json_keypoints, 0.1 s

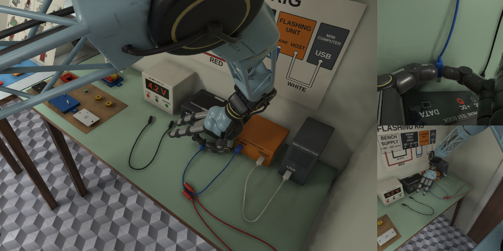R 712 -79 17, -22 38 -90, -43 79 43, 5, tips 0 -16 158, 30 108 171, 0 12 160, -30 103 173. Camera 248 -457 676, 52 50 -69, 71 -70 3
{"arm": {"points": [737.8, -124.6, 125.4, 717.3, -89.0, 12.0, 706.6, -69.5, 22.7], "thumb": [0.0, -16.1, 157.6], "index": [30.3, 107.6, 170.6], "middle": [0.0, 11.8, 160.5], "ring": [-30.3, 102.6, 172.8]}}

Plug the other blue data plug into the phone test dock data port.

{"arm": {"points": [740.8, -132.2, 120.9, 716.3, -87.7, 11.7, 708.0, -72.4, 21.6], "thumb": [0.0, -12.1, 155.8], "index": [30.3, 107.7, 170.4], "middle": [0.0, 5.1, 157.3], "ring": [-30.3, 97.7, 175.2]}}
